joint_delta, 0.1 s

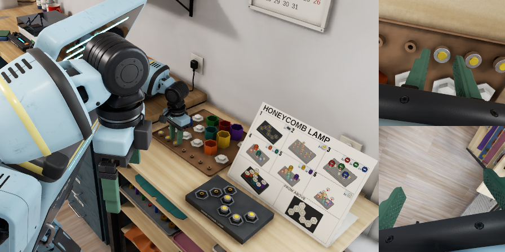R joints 11 140 53 98 -35 105 -134, 350 -254 500, 0 0 -100, 0 100 0, 110. L joints 106 100 -101 120 82 -73 70, 310 507 41, 1 0 -100, -76 65 -1, 33. Torso joints 431. Base. Camera 509 -712 927, -10 83 -55, 99 15 4

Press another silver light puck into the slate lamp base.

L487492488493490523504500
